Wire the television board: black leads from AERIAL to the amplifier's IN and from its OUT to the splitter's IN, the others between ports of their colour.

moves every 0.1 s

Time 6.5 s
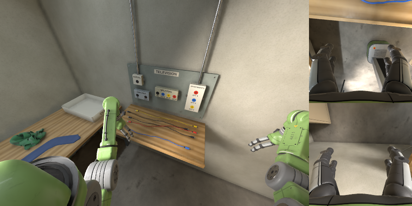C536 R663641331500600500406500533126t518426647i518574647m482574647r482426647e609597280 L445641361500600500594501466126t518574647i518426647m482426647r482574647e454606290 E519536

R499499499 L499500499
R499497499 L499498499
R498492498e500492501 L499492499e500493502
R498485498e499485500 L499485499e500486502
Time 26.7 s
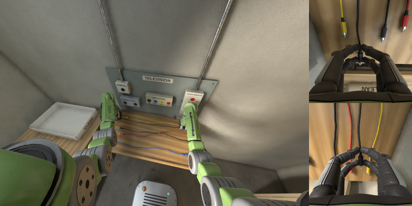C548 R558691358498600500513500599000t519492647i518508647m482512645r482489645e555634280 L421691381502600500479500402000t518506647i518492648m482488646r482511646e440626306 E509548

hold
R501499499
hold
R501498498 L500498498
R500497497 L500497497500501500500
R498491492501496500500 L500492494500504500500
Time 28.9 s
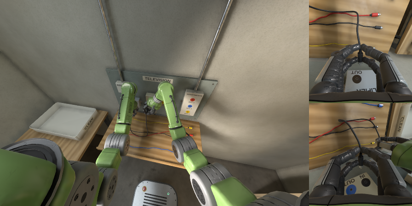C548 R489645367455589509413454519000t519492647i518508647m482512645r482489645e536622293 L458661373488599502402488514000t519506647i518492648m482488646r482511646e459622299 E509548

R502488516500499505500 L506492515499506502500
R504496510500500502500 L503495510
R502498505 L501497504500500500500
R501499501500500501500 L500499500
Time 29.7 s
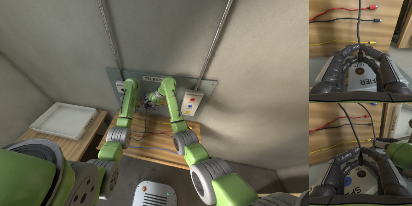C548 R490642372450586508416450519000t519492647i518508647m482512645r482489645e537618298 L459659379486599501403486520000t519506647i518492648m482488646r482511646e460618304 E509548

hold
hold
hold
hold
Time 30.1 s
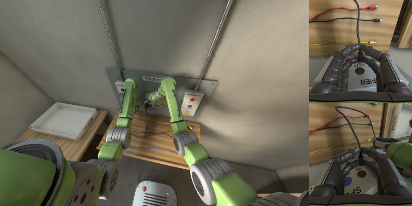C548 R489642372450586508416450519000t519493647i518508647m482512645r482489645e537618298 L459659379486599501403486520000t519506647i518492648m482488646r482511646e460618304 E509548

hold
hold
hold
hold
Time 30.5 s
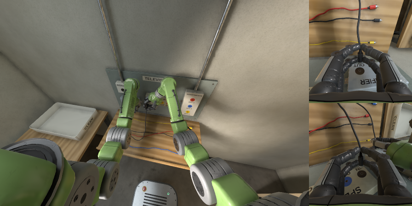C548 R489642372450586508416450519000t519493646i518508647m482512645r482489645e537618298 L459659379486599501403486520000t519506647i518492648m482488646r482511646e460618304 E509548

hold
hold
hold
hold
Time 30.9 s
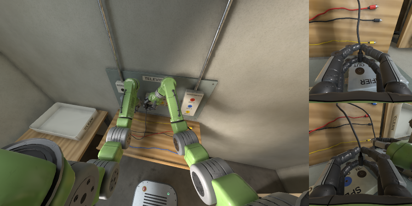C548 R489642372450586508416450519000t519493646i518508647m482512645r482489645e537618298 L459659379486599501403486520000t519506647i518492648m482488646r482511646e460618304 E509548

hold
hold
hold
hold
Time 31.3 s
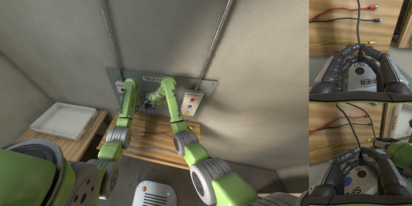C548 R489642372450586508416450519000t519493646i518508647m482512645r482489645e537618298 L459659379486599501403486520000t519506647i518492648m482488646r482511646e460618304 E509548

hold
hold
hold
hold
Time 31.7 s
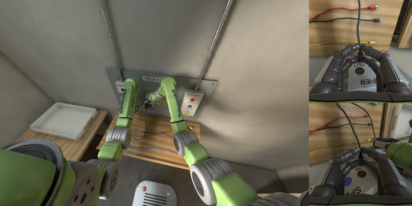C548 R489642372450586508416450519000t519493646i518508647m482512645r482489645e537618298 L459659379486599501403486520000t519506647i518492648m482488646r482511646e460618304 E509548

L501499499
R501499500 L501499500
R501499503 L502499503
R501499507 L502499506
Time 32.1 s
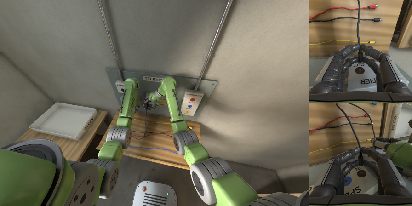C548 R490642373450586508416450519000t519493646i518508647m482512645r482489645e537617298 L459659380486599501403486520000t519506647i518492648m482488646r482511646e460618305 E509548

R502499509 L503499509
R503499509 L503499509
R503499508 L503499509500500501500
R503499507 L503499508
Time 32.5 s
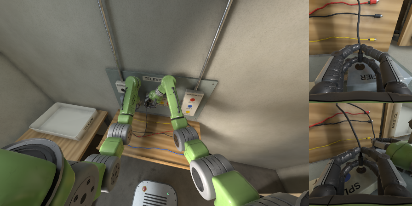C548 R490642377450586508416450519000t519493646i518508647m482512645r482489645e537614301 L460659384486599501403486520000t519506647i518492648m482488646r482511646e461616308 E509548

R503499506t499535475 L502499507
R503499505 L502499505
R503499504501501499500 L502499504
hold
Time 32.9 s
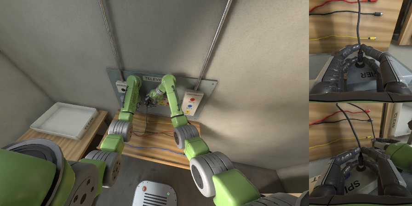C548 R491642380451587508415450519000t519493646i518508647m482512645r482489645e537613304 L461659387485599501403486520000t519506647i518492648m482488646r482511646e461615312 E509548

R502500504
hold
L501499503
hold
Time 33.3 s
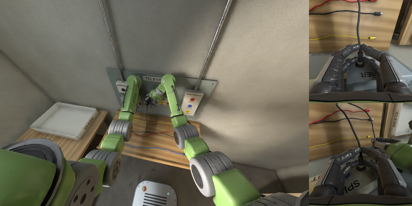C548 R491642381451587508415450519000t519493646i518508647m482512645r482489645e537613304 L461660387485599501403486520000t519506647i518492648m482488646r482511646e461615313 E509548

hold
L502499504
hold
L502499506
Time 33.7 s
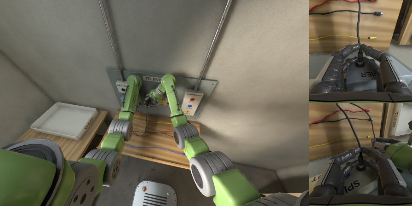C548 R491642381451587508415450519000t519493646i518508647m482512645r482489645e537612305 L461660388485599501403485520000t519506647i518492648m482488646r482511646e461615313 E509548

L503499508
L503498510
L503499510
L503499509
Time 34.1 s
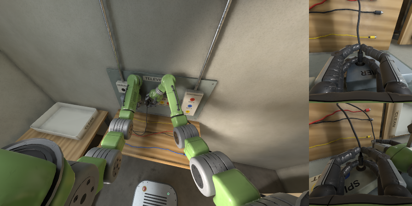C548 R491642381451587509415450519000t519493646i518508647m482512645r482489645e538612305 L461660389485599500403486519000t519506647i518492648m482488646r482511646e462614315 E509548

L503499510501500500500
R502500503
hold
hold
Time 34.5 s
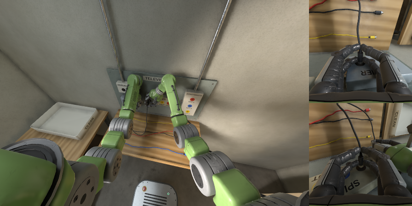C547 R491642381451587509415450519000t519493646i518508647m482512646r482489645e538612306 L462660390486599500403486519000t519506647i518492648m482488646r482511646e462613316 E509548

R502500504 L502499507
L502499505t500465474i500549458m500546464r500454464
R503500506 L501499502t500475483i500538472m500537476r500464476
R504500509 L501499499t500496495i500512491m500514493r500487493
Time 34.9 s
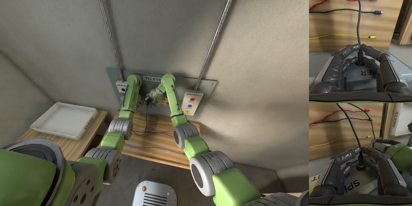C548 R491642381451587508415450519000t519493646i518508648m482512645r482489645e537612305 L461659389486599501403486519000t519507646i518492648m482488646r482512646e462614314 E509548

R505499510 L501499498t500512499i500491498m500495500r500506500
R505499511 L501500499t500514500i500487499m500492500r500509500
R504499508 Lt500514502i500485501m500491501r500509501
R504499508 Lt500505501i500492501m500494501r500506501
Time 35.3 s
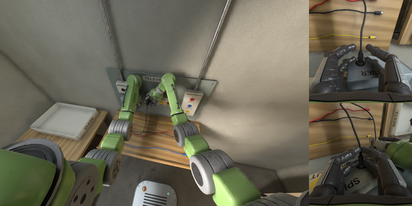C548 R491642383451587508415450518000t519493646i518508648m482512645r482489645e537611307 L461659388485599501403486519025t519521646i518480646m482480646r482520646e461615314 E509548

Li500498501m500498501r500501501
Lm500501500r500499500
Lt500499500i500501500m500501500
hold
hold
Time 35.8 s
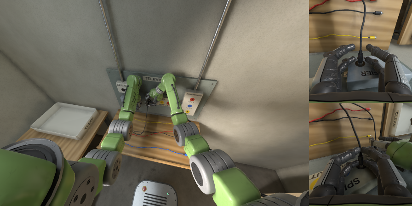C548 R491642383451587508415450518000t519493646i518508648m482512645r482489645e537610307 L461659388486599501403486519024t519520646i518480646m482480647r482520647e461615314 E509548

hold
hold
L501503504
L502503505
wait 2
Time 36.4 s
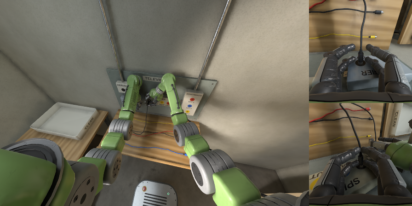C548 R491642383451587508415450518000t519493646i518508648m482512645r482489645e537610307 L461659389486599501403486519024t519520646i518480646m482480647r482520647e461614314 E509548

hold
R503499506 L500498500501500500500
R502499503i500452458m500455466r500544466 L501493498504501499500
R501499501t499525484i500462472m500464478r500534478 L501487494508501498500
